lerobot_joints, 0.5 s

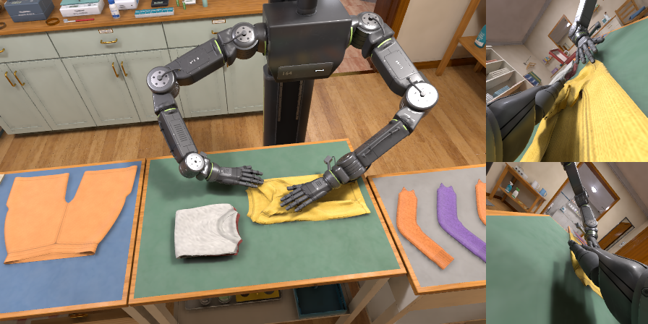R joints 55 71 -86 92 148 -53 -103, 424 -265 790, 3 37 -93, 9 92 37, 19, tips 47 87 63, 22 120 82, 4 116 97, -14 120 84, -34 104 70. L joints 72 24 -104 84 113 -9 -41, 524 -78 793, 13 -38 -92, -29 87 -40, 23, tips 47 -87 62, 23 -118 85, 4 -128 87, -15 -120 83, -33 -103 71. Torso joints 671. Base. Camera 1080 -285 1695, -64 3 -77, 9 99 -4
{"right_j1.pos": 55.4, "right_j2.pos": 71.4, "right_j3.pos": -85.6, "right_j4.pos": 91.5, "right_j5.pos": 147.6, "right_j6.pos": -53.0, "right_j7.pos": -103.1, "right_grip.pos": 23, "right_thumb_x.pos": 46.9, "right_thumb_y.pos": 87.2, "right_thumb_z.pos": 62.6, "right_index_x.pos": 22.2, "right_index_y.pos": 120.3, "right_index_z.pos": 81.7, "right_middle_x.pos": 3.8, "right_middle_y.pos": 116.5, "right_middle_z.pos": 97.0, "right_ring_x.pos": -14.2, "right_ring_y.pos": 119.9, "right_ring_z.pos": 84.5, "right_little_x.pos": -34.0, "right_little_y.pos": 104.3, "right_little_z.pos": 70.4, "left_j1.pos": 72.3, "left_j2.pos": 23.8, "left_j3.pos": -104.3, "left_j4.pos": 84.0, "left_j5.pos": 113.2, "left_j6.pos": -9.0, "left_j7.pos": -41.2, "left_grip.pos": 28, "left_thumb_x.pos": 46.9, "left_thumb_y.pos": -87.3, "left_thumb_z.pos": 62.4, "left_index_x.pos": 23.1, "left_index_y.pos": -117.9, "left_index_z.pos": 84.7, "left_middle_x.pos": 4.4, "left_middle_y.pos": -127.7, "left_middle_z.pos": 87.3, "left_ring_x.pos": -14.7, "left_ring_y.pos": -120.5, "left_ring_z.pos": 83.1, "left_little_x.pos": -33.4, "left_little_y.pos": -103.1, "left_little_z.pos": 71.5, "t1.pos": 671.3, "forward.pos": 0.0, "left.pos": 0.0, "turn_left.pos": 0.0}

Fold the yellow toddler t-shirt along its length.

{"right_j1.pos": 70.3, "right_j2.pos": 75.9, "right_j3.pos": -87.8, "right_j4.pos": 105.8, "right_j5.pos": 127.9, "right_j6.pos": -49.7, "right_j7.pos": -71.7, "right_grip.pos": 31, "right_thumb_x.pos": 47.2, "right_thumb_y.pos": 86.8, "right_thumb_z.pos": 63.1, "right_index_x.pos": 22.7, "right_index_y.pos": 119.6, "right_index_z.pos": 82.1, "right_middle_x.pos": 3.8, "right_middle_y.pos": 127.9, "right_middle_z.pos": 86.5, "right_ring_x.pos": -15.0, "right_ring_y.pos": 121.5, "right_ring_z.pos": 82.2, "right_little_x.pos": -34.1, "right_little_y.pos": 104.6, "right_little_z.pos": 70.5, "left_j1.pos": 93.7, "left_j2.pos": 22.2, "left_j3.pos": -116.7, "left_j4.pos": 88.1, "left_j5.pos": 118.3, "left_j6.pos": -15.1, "left_j7.pos": -28.0, "left_grip.pos": 31, "left_thumb_x.pos": 46.9, "left_thumb_y.pos": -87.4, "left_thumb_z.pos": 62.5, "left_index_x.pos": 22.6, "left_index_y.pos": -121.7, "left_index_z.pos": 80.2, "left_middle_x.pos": 3.5, "left_middle_y.pos": -129.4, "left_middle_z.pos": 85.1, "left_ring_x.pos": -14.7, "left_ring_y.pos": -121.8, "left_ring_z.pos": 82.1, "left_little_x.pos": -33.3, "left_little_y.pos": -102.9, "left_little_z.pos": 71.6, "t1.pos": 672.7, "forward.pos": 0.0, "left.pos": -0.1, "turn_left.pos": 0.0}
